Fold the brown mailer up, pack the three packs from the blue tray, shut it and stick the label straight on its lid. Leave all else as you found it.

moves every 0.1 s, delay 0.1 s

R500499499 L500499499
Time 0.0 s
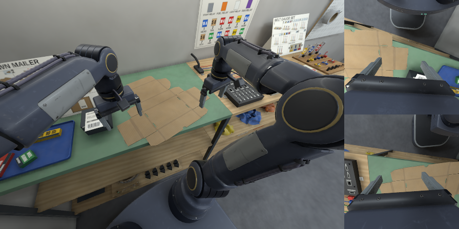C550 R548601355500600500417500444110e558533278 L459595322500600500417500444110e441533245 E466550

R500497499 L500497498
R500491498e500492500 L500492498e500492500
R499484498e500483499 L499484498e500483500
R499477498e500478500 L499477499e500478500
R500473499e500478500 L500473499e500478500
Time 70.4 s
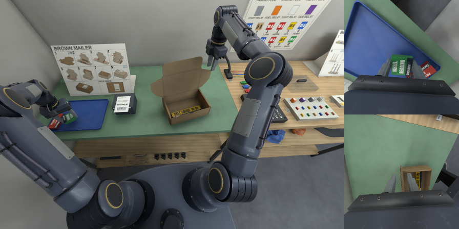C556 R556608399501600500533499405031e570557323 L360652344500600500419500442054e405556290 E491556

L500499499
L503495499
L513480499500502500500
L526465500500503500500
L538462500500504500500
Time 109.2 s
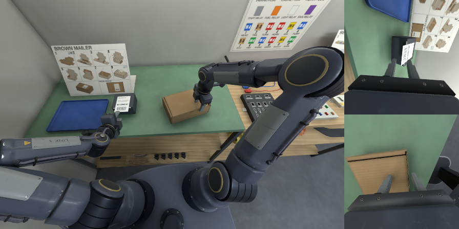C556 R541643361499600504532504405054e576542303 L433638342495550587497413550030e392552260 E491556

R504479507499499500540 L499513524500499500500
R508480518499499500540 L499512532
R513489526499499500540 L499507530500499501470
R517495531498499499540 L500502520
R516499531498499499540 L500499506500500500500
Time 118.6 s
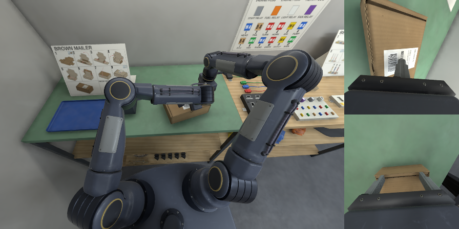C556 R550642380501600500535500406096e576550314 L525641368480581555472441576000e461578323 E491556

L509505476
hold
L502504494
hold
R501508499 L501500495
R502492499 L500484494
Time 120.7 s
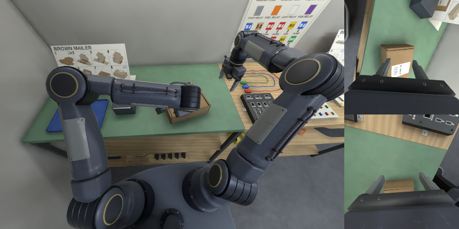C556 R578623383500600500535500406096e583548307 L504620345480582553471443577060e439559311 E491556

R498499499 L498500498
hold
R498499499
hold
hold
hold
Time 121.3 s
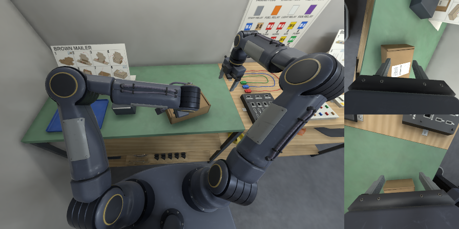C556 R577623384500600500535500406096e583548307 L504620344480582553471443577060e438559311 E491556

hold
hold
hold
hold
hold
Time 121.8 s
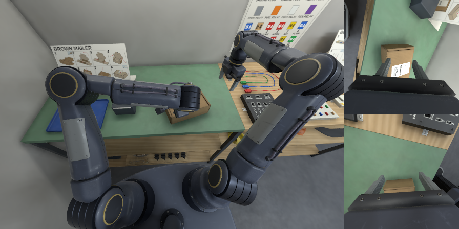C556 R577623384500600500535500406096e583548307 L504620344480582553471443577060e438559311 E491556

done
